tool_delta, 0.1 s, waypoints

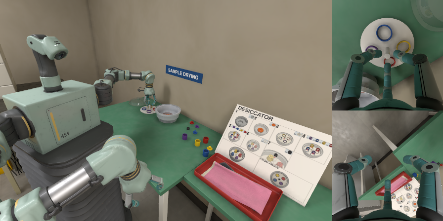R -60 480 379, 18 92 35, 44 -39 81, 80, tips 0 -48 147, 41 24 147, -42 24 147. L -125 558 1270, 0 100 0, -35 0 94, 31, tips 0 24 146, 20 -11 147, -21 -12 146. Base. Camera 616, 1 44 90, 100 -3 0

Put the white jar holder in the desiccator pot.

R500500500500500500501t500500500i500500500m500500500 L500500513500500500501t500500500i500500500m500500500 B500500499
